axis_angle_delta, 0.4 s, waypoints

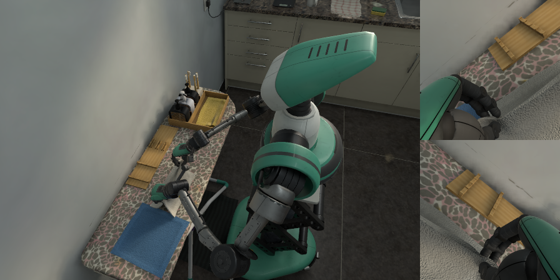R 484 10 834, 1 5 -100, 100 4 2, 4, tips 17 41 122, 23 60 125, 7 60 124, -10 43 56, -22 41 51. L 489 200 834, 1 -4 -100, -100 7 -1, 2, tips 17 -42 122, 24 -60 125, 7 -59 124, -10 -42 56, -22 -42 51. Base. Camera 78 674 1903, 23 -61 -76, -95 -30 -5

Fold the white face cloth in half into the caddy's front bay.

right position: 0.1 -0.2 4.3; rotation: -0.01 -1.00 -0.04 1.0; gripper: 0.0; thumb: 0.0 1.5 -0.6; index: -0.1 -1.1 -0.4; middle: -0.1 -0.9 -0.4; ring: -0.1 0.0 0.0; little: 0.1 0.0 0.0
left position: 0.0 -0.2 4.3; rotation: -0.01 -1.00 0.01 1.0; gripper: 0.0; thumb: 0.1 -1.4 -0.5; index: -0.2 1.1 -0.4; middle: -0.1 0.9 -0.4; ring: 0.0 0.0 0.0; little: 0.0 0.0 0.0
